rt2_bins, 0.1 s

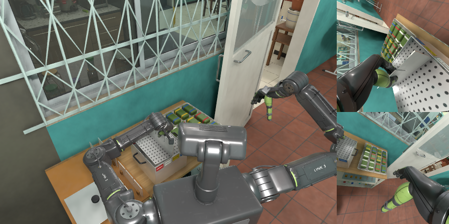R 345 -402 450, 0 0 -100, 100 0 0, 96, tips 15 -12 123, 21 106 124, 4 106 125, -13 107 122, -28 104 102. L 549 0 220, 38 31 -87, -44 89 13, 0, tips 16 -39 124, 25 -51 126, 6 -53 125, -10 -43 56, -22 -42 51. Base. Camera -328 207 1089, 75 -21 -62, -28 -96 -1

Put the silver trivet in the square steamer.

0 128 128 128 128 128 128 0 128 128 128 128 128 128 128 128 128 128 128 128 128 128 128 128 128 123 126 127 127 255 128 128 128 128 128 128 128 128 128 128 128 128 128 128 128 128 128 128
